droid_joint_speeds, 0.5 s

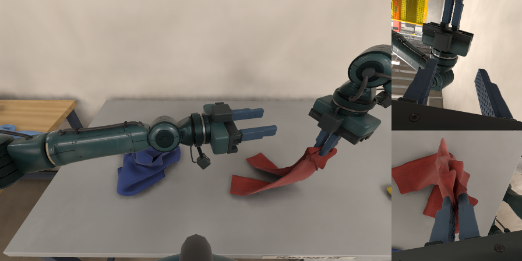R joints 85 64 -78 107 -90 97 -71, 433 -310 396, 0 0 -100, -91 -42 0, 7. L joints 70 27 -85 108 96 -1 157, 426 -143 487, 17 -99 1, 99 17 0, 50. Torso joints 426. Base. Head 0 41. Camera 113 0 736, 75 0 -66, 0 -100 0

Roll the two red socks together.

[0.21, -0.25, 0.12, -0.08, 0.16, 0.26, 0.45, 0.95, 0.00, 0.00, 0.00, 0.00, 0.00, 0.00, 0.00, 0.55, 0.000, 0.000, 0.000, 0.000, 0.00, 0.00]
